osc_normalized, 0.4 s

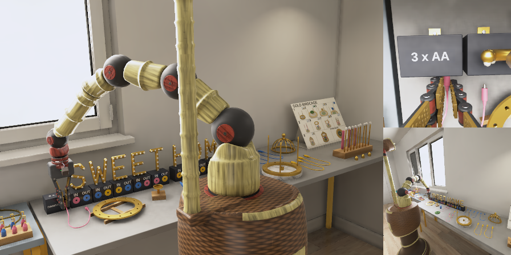R 673 375 46, 5 0 -100, 1 -100 0, 10. Base. Camera -815 682 671, 83 -52 -22, -54 -84 -3

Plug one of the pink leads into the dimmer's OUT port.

[-0.005, -0.003, -0.001, 0.001, 0.004, -0.011, 0.66, 0.002, -0.001, -0.001]
